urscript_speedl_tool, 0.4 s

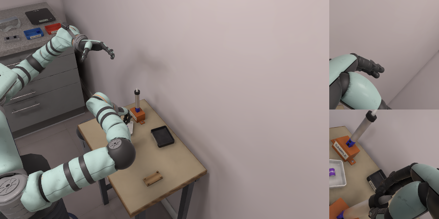R -139 907 835, 0 100 -1, 77 0 64, 20, tips 12 23 104, 20 56 105, 5 56 105. L -211 589 865, 26 4 -96, -97 3 -26, 81, tips 13 10 103, 18 -89 104, 3 -89 105. Base. Camera 1905, 3 70 72, 100 -5 0

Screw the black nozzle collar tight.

speedl(in_tool([0.003, 0.001, -0.001, 0.01, 0.01, 0.58]), a=5) # right
rq_move(241) # right
set_thumb([0.001, 0.011, -0.007]) # right
set_index([-0.003, -0.005, -0.003]) # right
set_middle([0.001, -0.010, -0.004]) # right
speedl(in_tool([0.000, 0.001, -0.002, 0.00, 0.00, 0.00]), a=5) # left
rq_move(0) # left
set_thumb([0.000, 0.000, 0.000]) # left
set_index([0.000, 0.000, 0.000]) # left
set_middle([0.000, 0.000, 0.000]) # left
set_base([0.000, 0.000, 0.000])
